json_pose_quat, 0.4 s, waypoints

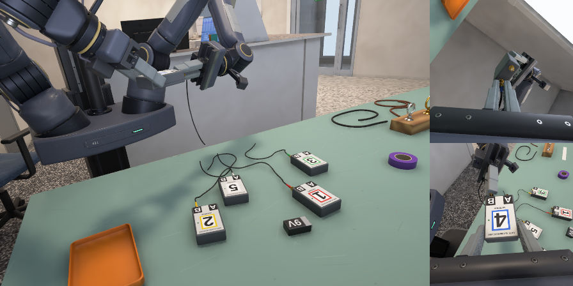R 505 2 278, -16 74 -66, 98 21 0, 54. L 469 91 274, 21 -98 0, 49 11 86, 7. Camera 1022 -207 362, -76 52 -40, 59 80 -9
{"right": {"position": [0.505, 0.002, 0.278], "rotation": [0.320, -0.573, -0.709, -0.260], "gripper": 0.054}, "left": {"position": [0.469, 0.091, 0.274], "rotation": [0.698, 0.659, 0.255, -0.113], "gripper": 0.007}}

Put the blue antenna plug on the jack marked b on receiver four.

{"right": {"position": [0.505, 0.001, 0.278], "rotation": [0.315, -0.574, -0.711, -0.255], "gripper": 0.044}, "left": {"position": [0.469, 0.087, 0.273], "gripper": 0.000}}
